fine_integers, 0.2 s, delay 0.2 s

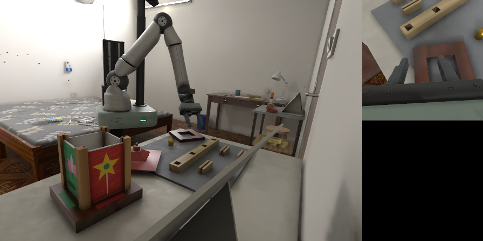R 352 328 72, 75 -3 -67, -4 -100 0, 56. Base. Camera 1138 -149 320, -87 44 -25, 43 90 7
35179,32803,7167,28492,-546,12759,5629,0,0,0

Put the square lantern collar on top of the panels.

34705,33562,5336,28577,99,12936,5629,-4,10,1
